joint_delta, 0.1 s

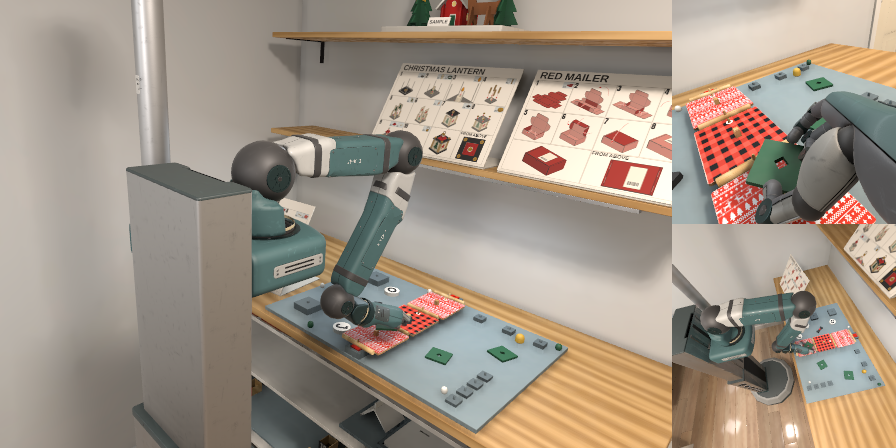R joints 8 81 130 -89 62, 447 -14 954, 59 46 -66, 61 -79 0, 31, tips 15 15 109, 16 77 109, 7 45 66. Torso joints 905. Base. Camera -484 -718 1582, 68 66 -30, 71 -70 5

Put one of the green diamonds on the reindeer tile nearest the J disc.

R482538498463507497t501502500i500498499m500500500 B500500500
